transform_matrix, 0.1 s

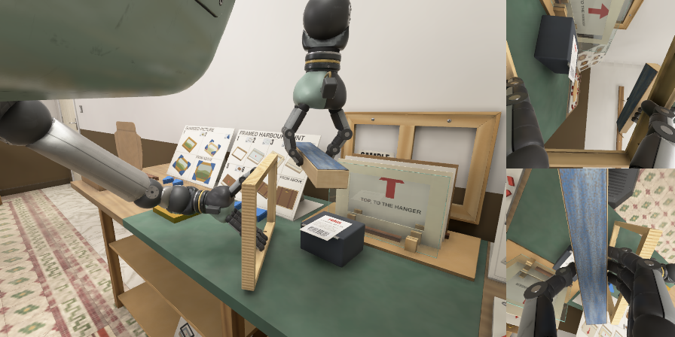R 437 -177 275, 0 5 -100, -22 97 5, 39, tips 0 -27 144, 23 29 146, 0 29 146, -23 29 146. L 523 -65 128, 0 -100 -1, 0 -1 100, 126, tips 0 84 133, 23 -97 134, 0 -97 134, -23 -97 134. Base. Camera -51 -179 368, 94 23 -24, 24 -97 -2
right matrix: -0.975 -0.221 -0.004 0.437 -0.221 0.974 0.055 -0.177 -0.008 0.055 -0.998 0.275; gripper: 0.039; thumb: 0.000 -0.027 0.144; index: 0.023 0.029 0.146; middle: 0.000 0.029 0.146; ring: -0.023 0.029 0.146
left matrix: 1.000 0.001 0.004 0.523 0.004 -0.014 -1.000 -0.065 -0.001 1.000 -0.014 0.128; gripper: 0.126; thumb: 0.000 0.084 0.133; index: 0.023 -0.097 0.134; middle: 0.000 -0.097 0.134; ring: -0.023 -0.097 0.134
base: 0.000 0.000 0.000

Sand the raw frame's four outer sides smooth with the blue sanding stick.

right matrix: -0.998 -0.062 -0.010 0.437 -0.062 0.994 0.093 -0.129 0.004 0.094 -0.996 0.313; gripper: 0.024; thumb: 0.000 0.005 0.130; index: 0.023 0.011 0.141; middle: 0.000 0.011 0.141; ring: -0.023 0.011 0.141
left matrix: 1.000 0.005 0.005 0.524 0.005 -0.020 -1.000 -0.064 -0.005 1.000 -0.020 0.128; thumb: 0.000 0.125 0.094; index: 0.023 -0.111 0.114; middle: 0.000 -0.112 0.114; ring: -0.023 -0.115 0.111
